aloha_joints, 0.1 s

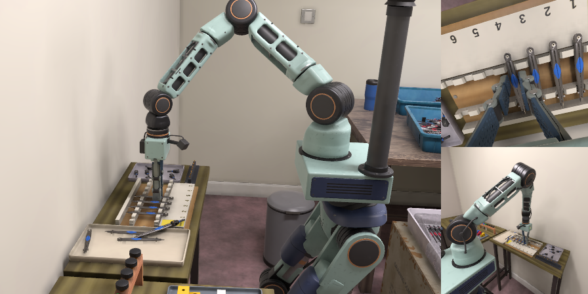R joints 32 49 40 105 -46 43 34, 516 -14 840, 1 0 -100, 1 100 0, 18. Torso joints 368. Base. Camera 300 1355 1471, 2 -94 -33, -100 -3 4
[0.561, 0.857, 0.701, 1.839, -0.798, 0.746, 0.600, 0.13, 0.368, 0.000, 0.000, 0.000]

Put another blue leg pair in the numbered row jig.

[0.568, 0.855, 0.711, 1.840, -0.801, 0.753, 0.601, 0.20, 0.368, 0.000, 0.000, 0.000]
